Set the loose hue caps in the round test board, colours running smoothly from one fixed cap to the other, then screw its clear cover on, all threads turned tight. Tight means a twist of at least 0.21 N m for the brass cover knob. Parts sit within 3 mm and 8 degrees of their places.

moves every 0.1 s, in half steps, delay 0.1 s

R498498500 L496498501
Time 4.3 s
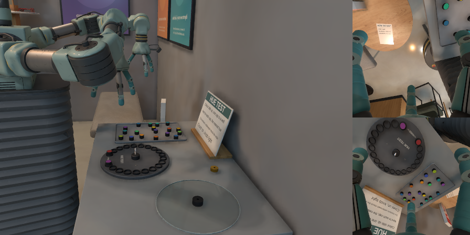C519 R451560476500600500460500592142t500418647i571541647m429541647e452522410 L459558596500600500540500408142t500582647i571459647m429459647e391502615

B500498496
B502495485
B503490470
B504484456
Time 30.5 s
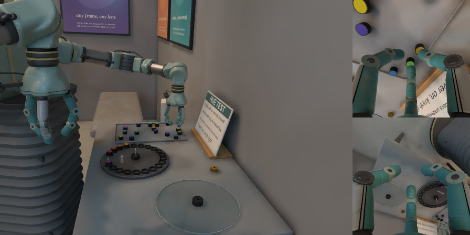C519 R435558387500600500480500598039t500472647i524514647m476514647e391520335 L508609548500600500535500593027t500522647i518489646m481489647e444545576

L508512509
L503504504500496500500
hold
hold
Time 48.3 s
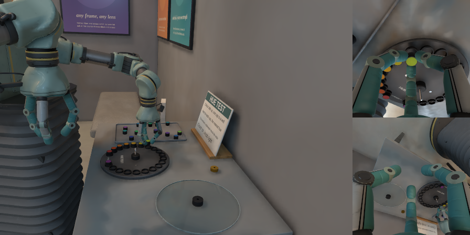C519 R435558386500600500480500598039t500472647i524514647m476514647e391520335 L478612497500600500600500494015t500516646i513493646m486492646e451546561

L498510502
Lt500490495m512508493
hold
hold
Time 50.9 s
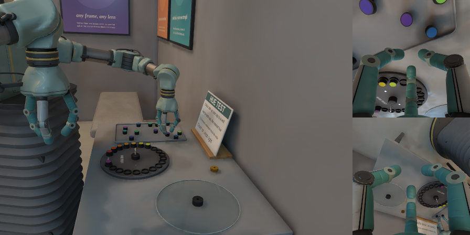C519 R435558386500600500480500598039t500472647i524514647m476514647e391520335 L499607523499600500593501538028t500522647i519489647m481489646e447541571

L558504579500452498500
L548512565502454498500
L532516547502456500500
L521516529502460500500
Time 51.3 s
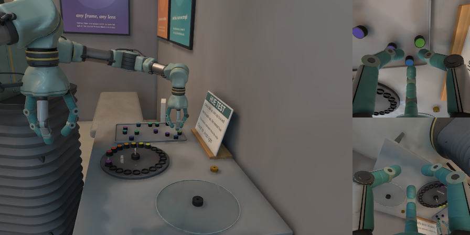C519 R435558386500600500480500598039t500472647i524514647m476514647e391520335 L509609536500600500578500562028t500522647i519489647m481489646e448542570

L511512514500468500500
hold
hold
hold
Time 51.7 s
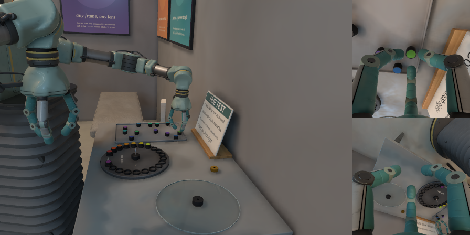C519 R435558386500600500480500598039t500472647i524514647m476514647e391520335 L511611539500600500567501574028t500522647i519489647m481489646e448543569

hold
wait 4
L496496501500484500500
L496496501500468500500
L496504501500458500500
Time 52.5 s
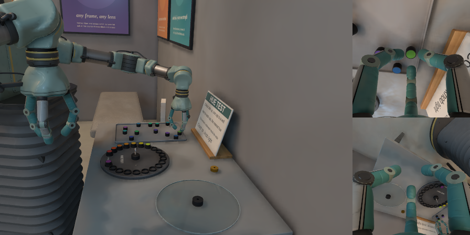C519 R435558386500600500480500598039t500472647i524514647m476514647e391520335 L511611539500600500563500577028t500522647i519489647m481489646e448544569

L496514501500456500500
L496520501500468500500
L498520500
L498516500
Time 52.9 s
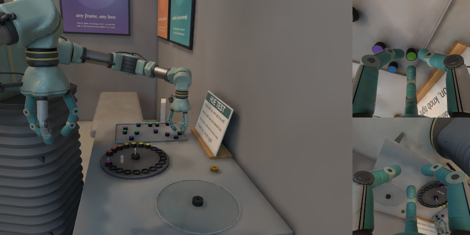C519 R435558386500600500480500598039t500472647i524514647m476514647e391520335 L511614539500600500544500590028t500522647i519489647m481489646e448546569

L498512500t500495500i497502500m503501500
L498508500i496503500m504502500
L498504500t500495500
Lt500496500i496503500m504502500
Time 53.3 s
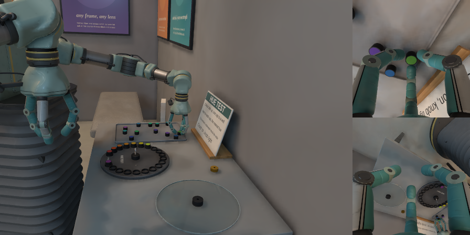C519 R435558386500600500480500598039t500472647i524514647m476514647e391520335 L511616539500600500543500590021t500518647i516491647m483490646e447547568

L498496500t500499500i499500500m501500500
L498482500t500496498i494503497m505503498
L495468497t500492496i489506494m510506495
L486452480500496500500t500489494i486508492m513508492
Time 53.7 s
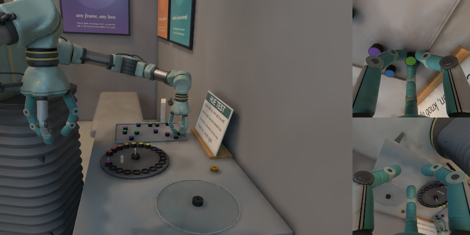C519 R435558386500600500480500598039t500472647i524514647m476514647e391520335 L511615539500600500543500590018t500516647i515492646m485491646e448546569

L473446460500492500500t500490495i488507493e501486504
L458452432500486500500m512507493
L446464412500482500500
L440480399500478500500
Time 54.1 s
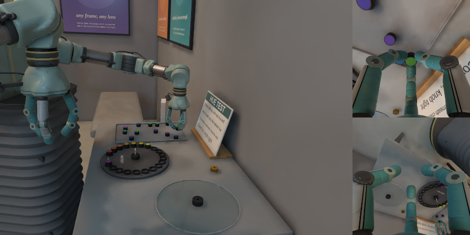C519 R435558386500600500480500598039t500472647i524514647m476514647e391520335 L507607531500600500538500592016t500515646i514492646m486492646e447544570

L437490393500476500500
L437496391500476500500
L435498392500476500500
L438500399500476502500
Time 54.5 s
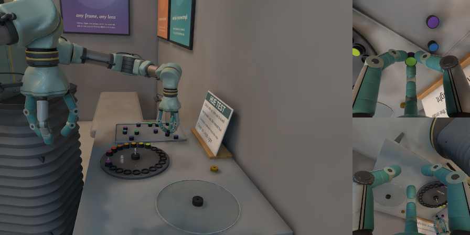C519 R435558386500600500480500598039t500472647i524514647m476514647e391520335 L496606513501600500525500597016t500515646i514492646m486492646e449547564

L443504406498478500500
L452510421498482500500
L461516438498486500500
L475518460
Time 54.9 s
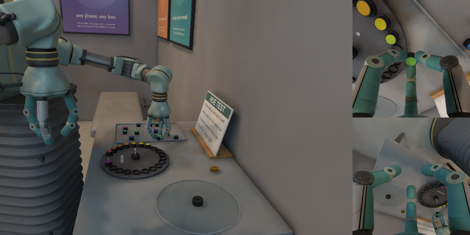C519 R435558386500600500480500598039t500472647i524514647m476514647e391520335 L487607497500600500513500599016t500515646i514492646m486492646e451551557

L486516478
L493510493500498500500
L496506499
hold
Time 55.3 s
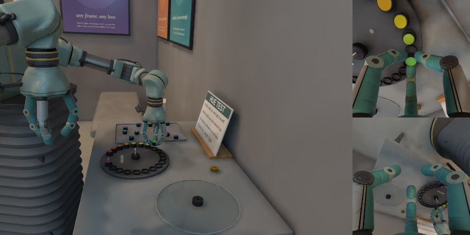C519 R435558386500600500480500598039t500472647i524514647m476514647e391520335 L485610493500600500510500599016t500515646i514492646m486492646e451553555

hold
hold
L498506502
L497514505
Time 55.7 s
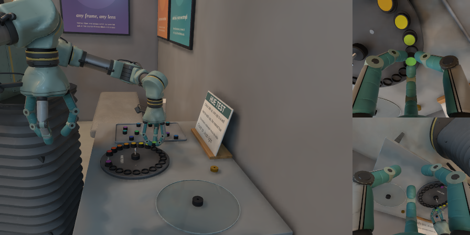C519 R435558386500600500480500598039t500472647i524514647m476514647e391520335 L485610493500600500510500599016t500515646i514492646m486492646e451554555

L497520505e500504498
L499516504e500500500
L498510502e502498498
hold
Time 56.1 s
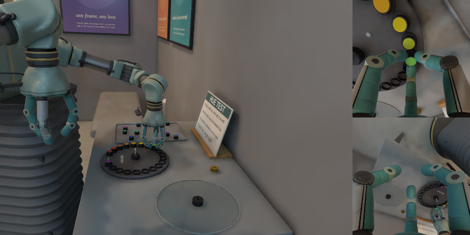C519 R435558386500600500480500598039t500472647i524514647m476514647e391520335 L485614493500600500510500599016t500515646i514492646m486492646e451554555

hold
hold
Lt500493497i491505496m509506496
L498500502t500498499i497502499m503502499
Lt500501500i501500500m499500500
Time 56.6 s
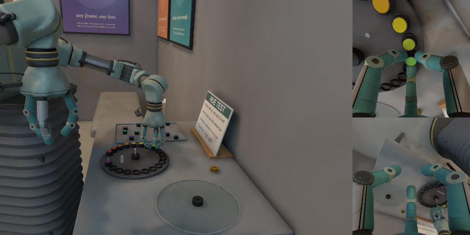C519 R435558386500600500480500598039t500472647i524514647m476514647e391520335 L485614493500600500510500599016t500515646i514492646m485491646e451554555

L498496502t500502500i502499500m498499500
L498482502t500503500i503498500m497498500
L495468509
L481460532500502500500t500503500
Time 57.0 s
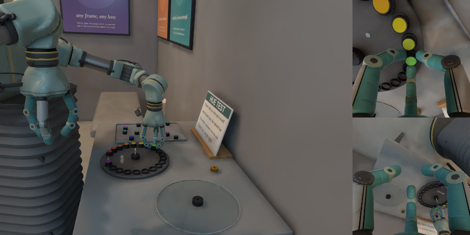C519 R435558386500600500480500598039t500472647i524514647m476514647e391520335 L485612493500600500510500599022t500519646i517491646m483490646e451553556

L465464559500504500500i501499500
L450474588500506500500t500502500i501499500m499500500
L441484606500506500500i501499500
L435494615500508500500t500501500
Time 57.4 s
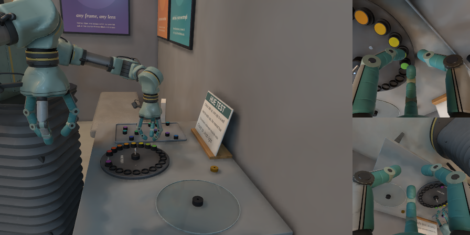C519 R435558386500600500480500598039t500472647i524514647m476514647e391520335 L478607506501600500513500599026t500521646i518490646m482490646e446550569

L435498617500510500500
L436500611500510502500
L440502602500510502500
L450508586500508502500
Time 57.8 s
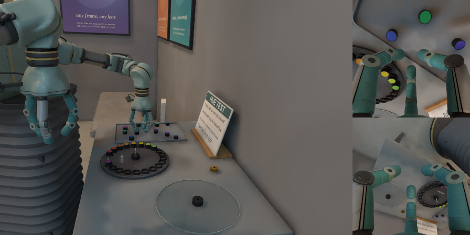C519 R435558386500600500480500598039t500472647i524514647m476514647e391520335 L467607525500600500519500598027t500521646i519489646m482490646e434548587

L459514570500508500500
L474516547500508500500
L482516527
L492510512500504500500
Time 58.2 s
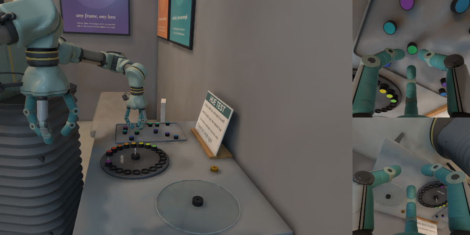C519 R435558387500600500480500598039t500472647i524514647m476514647e391520335 L462610534500600500523500597027t500521646i519489646m482490646e426548595

hold
hold
hold
L498512500500508500500
L498524502500514500500
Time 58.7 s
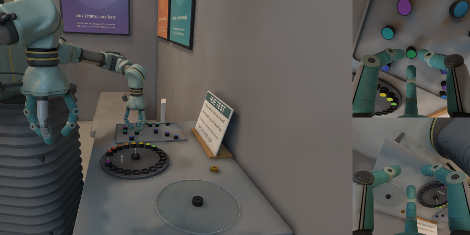C519 R435558386500600500480500598039t500472647i524514647m476514647e391520335 L462611535500600500524500597027t500521646i519489646m482490646e426548596

L498528502500514500500
L498522502t500496500i497502500m503501500
L498512500i496502500m503502500
L498506500t500496500
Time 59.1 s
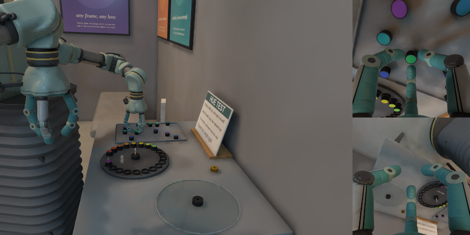C519 R435558387500600500480500598039t500472647i524514647m476514647e391520335 L461616535500600500531500595024t500520646i518490646m483490646e425550595

L498502500t500496500i496502500m503502500
L498498500t500499500i499500500m501500500
L498482500t500496498i494503497m505503497
L501466496t500493496i489506494m510506495
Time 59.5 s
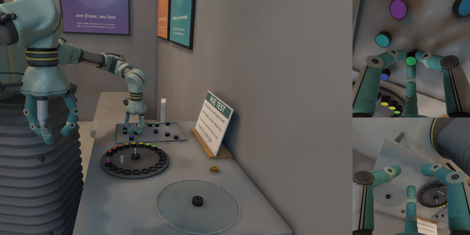C519 R435558386500600500480500598039t500472647i524514647m476514647e391520335 L461616535500600500531500595019t500517647i515491647m485491646e425550595

L512452478t500490495i487508492m513507493
L525446455t500491496i488507493
L542454428
L555466407
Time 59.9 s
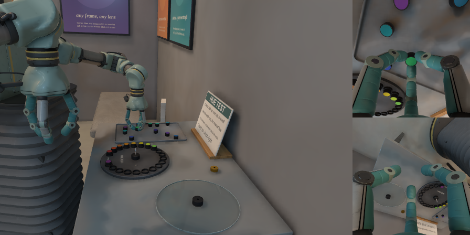C519 R435558387500600500480500598039t500472647i524514647m476514647e391520335 L464609530501600500531500595016t500516646i514492645m486492645e431548591

L561480394
L564488389
L564494389
L564496391
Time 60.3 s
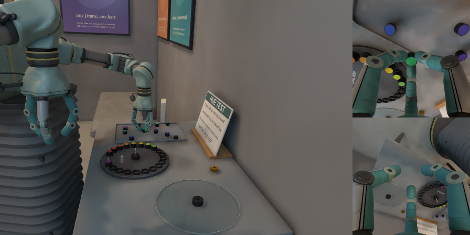C519 R435558386500600500480500598039t500472647i524514647m476514647e391520335 L475606513500600500531500595016t500516646i514492645m486492645e445548573

L561500396
L556502403
L547508419
L538514437
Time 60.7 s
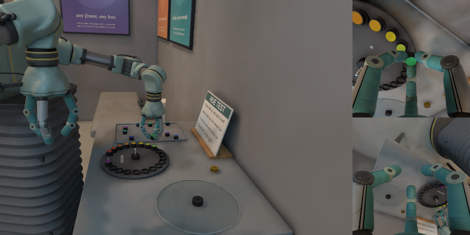C519 R435558386500600500480500598039t500472647i524514647m476514647e391520335 L485606495500600500531500595016t500516646i514492645m486492645e453548555

L523518459
L513518480
L505512493
hold
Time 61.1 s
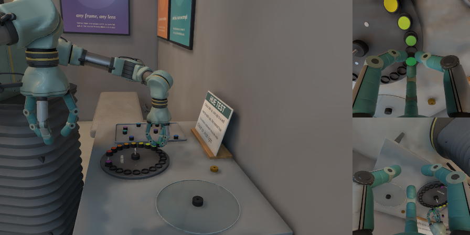C519 R435558386500600500480500598039t500472647i524514647m476514647e391520335 L490610488500600500531500595016t500516646i514492645m486492645e454550549

hold
hold
L498508500
L498516502
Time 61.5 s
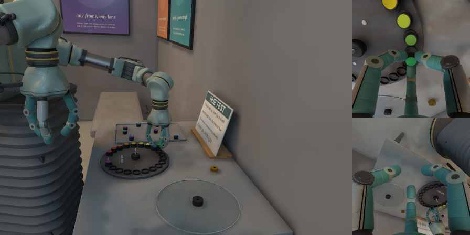C519 R435558386500600500480500598039t500472647i524514647m476514647e391520335 L490610487500600500531500595016t500516646i514492645m486492645e454550548

L498520502
L498516502
L496510503
hold
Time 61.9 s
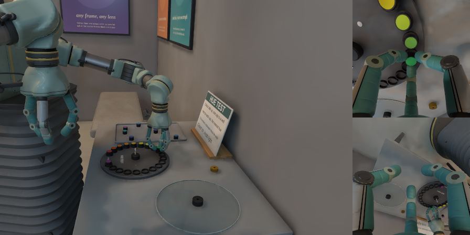C519 R435558386500600500480500598039t500472647i524514647m476514647e391520335 L490614487500600500531500595016t500516646i514492645m486492645e453552548

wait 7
L498498502t500496498i494503497m506503497
L498500502t500501500i499500500m501500500
Lt500502500i501499500m499499500
L498496502t500503500i502499500m498499500
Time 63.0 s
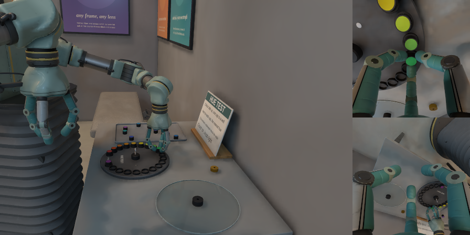C519 R435558386500600500480500598039t500472647i524514647m476514647e391520335 L490614488500600500531500595018t500517646i515492646m485492646e453552548

L499482504i502499500m498499500
L497468509m498499500
L493462532t500501500
L486464559500502500500t500502500i502499500m499499500
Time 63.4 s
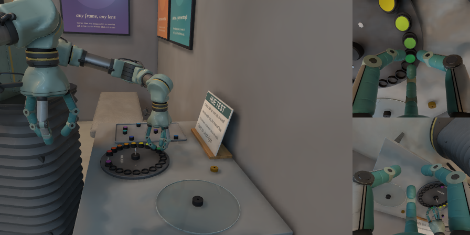C519 R435558386500600500480500598039t500472647i524514647m476514647e391520335 L490611489500600500531500595022t500519646i516491646m483491646e454550550

L481474589500504500500t500502501m498499501
L476482608
L472492619500506502500t500501501i501499501m499499501
L472496622500506502500
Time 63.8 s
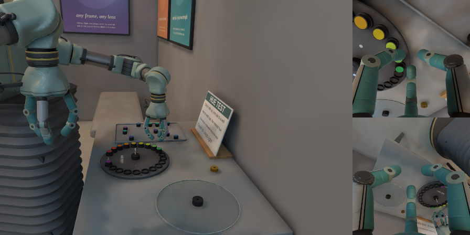C519 R435558386500600500480500598039t500472647i524514647m476514647e391520335 L486607506501600500533500595026t500521647i518490646m481490646e449547566

L472498622500506500500
L472498622500506500500
L472498622500506500500
L472498622500506500500
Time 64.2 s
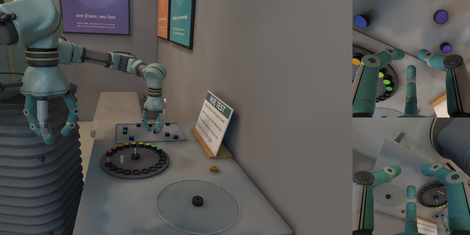C519 R435558386500600500480500598039t500472647i524514647m476514647e391520335 L482607527500600500536500593027t500522647i519489647m481489647e439546583

L472498622500506500500
L472498622500506502500
L473500616500506500500
L476502608500506500500
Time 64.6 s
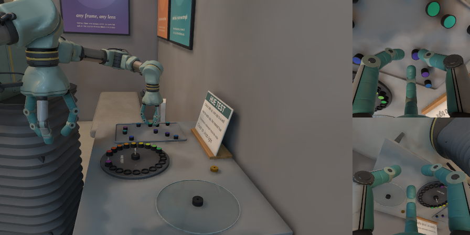C519 R435558387500600500480500598039t500472647i524514647m476514647e391520335 L478607547500600500540500592027t500522647i519489647m481489647e427543596

L479508589500506500500
L484512572500506500500
L490516546
L493516528502504500500
